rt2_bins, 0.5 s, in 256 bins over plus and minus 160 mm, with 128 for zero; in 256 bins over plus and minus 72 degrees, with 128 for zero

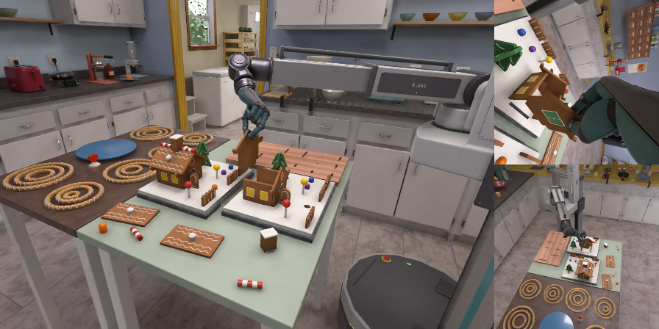R 449 629 190, -12 55 -82, -97 -23 -2, 3, tips 15 38 122, 23 56 122, 6 55 123, -8 28 64, -17 32 57. Base. Camera -118 1189 452, 65 -64 -41, -69 -72 1

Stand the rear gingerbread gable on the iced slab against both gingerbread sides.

0 121 135 122 128 128 138 255 128 128 128 128 128 128 128 128 128 128 128 128 128 128 128 128 128 128
